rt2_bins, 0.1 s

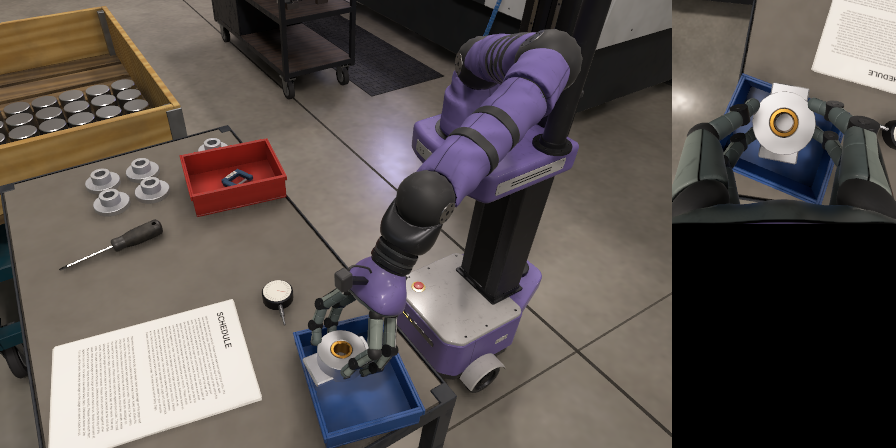R 675 420 929, 56 8 -83, 15 -99 0, 52, tips 19 -34 146, 18 34 146, -18 37 146, -18 -37 146. Camera 908 806 1555, -38 -66 -65, -86 50 0

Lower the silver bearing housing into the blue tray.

0 127 134 118 128 128 128 179 128 128 128 129 128 129 129 128 128 129 129 128
